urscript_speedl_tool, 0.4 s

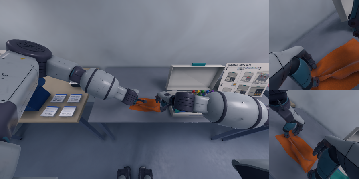R 189 582 335, 0 100 -1, -18 1 98, 56, tips 21 20 153, 30 96 155, 6 96 155. L 2 648 417, 0 100 1, -12 1 -99, 32, tips 21 -32 153, 30 -84 154, 6 -84 154. Base. Head 0 50. Camera 671, 0 77 64, 100 0 0

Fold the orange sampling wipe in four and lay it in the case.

speedl(in_tool([0.000, 0.000, 0.000, 0.00, 0.00, 0.00]), a=5) # right
rq_move(136) # right
set_thumb([0.000, 0.000, 0.000]) # right
set_index([0.000, 0.000, 0.000]) # right
set_middle([0.000, 0.000, 0.000]) # right
speedl(in_tool([0.001, 0.005, 0.002, 0.00, 0.00, 0.00]), a=5) # left
rq_move(175) # left
set_thumb([-0.001, 0.009, 0.001]) # left
set_index([0.000, -0.007, -0.001]) # left
set_middle([0.000, -0.005, 0.000]) # left
set_base([0.000, 0.000, 0.000])
set_head([0.00, 0.00])
